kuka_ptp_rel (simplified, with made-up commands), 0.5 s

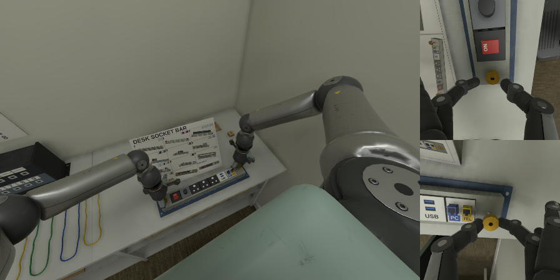R joints 81 59 -124 96 -50 -12 -150, 435 -406 84, 0 -6 -100, 11 -99 6, 19, tips 0 -18 144, 23 86 142, 0 18 146, -23 79 145. L joints 68 10 -103 80 -68 -21 144, 474 6 85, 4 -1 -100, -97 24 -4, 31, tips 0 25 145, 23 -103 129, 0 -23 146, -23 -103 129. Torso joints 918. Base. Head -30 50. Camera 123 -41 840, 55 -32 -77, -50 -87 0

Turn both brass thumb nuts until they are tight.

R: PTP_REL {A1 -1.19, A2 -0.77, A3 -0.12, A4 -1.37, A5 1.20, A6 0.10, A7 -0.43}
R: GRIP(3.6)
L: GRIP(31.2)
